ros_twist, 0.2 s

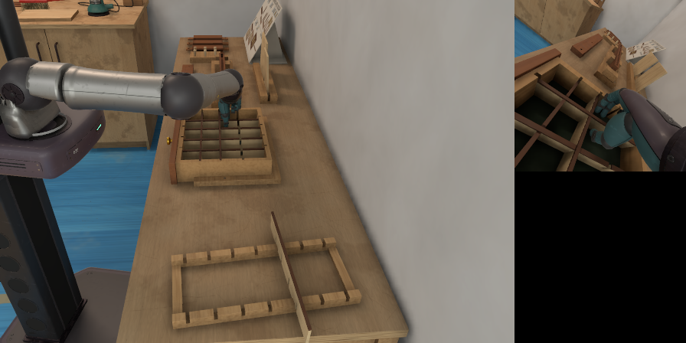R 416 459 56, -1 10 -99, -22 97 10, 32, tips 15 24 124, 24 71 125, 7 70 125, -10 40 65, -21 39 59. Base. Camera 669 -797 724, -9 82 -57, 99 13 2

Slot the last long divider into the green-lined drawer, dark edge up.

twist: {linear: {x: 0.039, y: -0.106, z: 0.174}, angular: {x: 0.00, y: 0.01, z: -0.18}}
gripper: {position: 0.031}
thumb: {thumb_x: 0.000, thumb_y: 0.000, thumb_z: 0.000}
index: {index_x: 0.000, index_y: 0.000, index_z: 0.000}
middle: {middle_x: 0.000, middle_y: 0.000, middle_z: 0.000}
ring: {ring_x: 0.004, ring_y: 0.000, ring_z: 0.006}
little: {little_x: 0.000, little_y: 0.000, little_z: 0.000}
cmd_vel: {linear: {x: 0.000, y: 0.000}, angular: {z: 0.00}}
